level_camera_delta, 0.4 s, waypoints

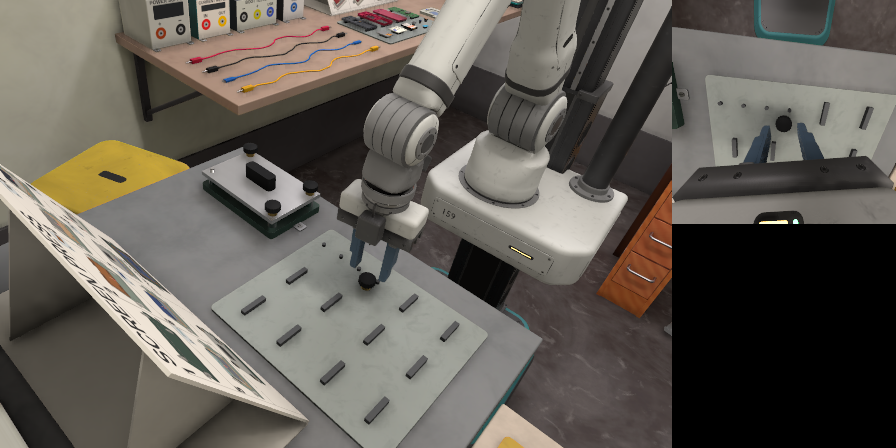R 105 492 508, -1 100 0, 86 1 -51, 37. Camera 544, 7 63 77, 99 -11 0

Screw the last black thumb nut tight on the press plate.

R500527501500500500500
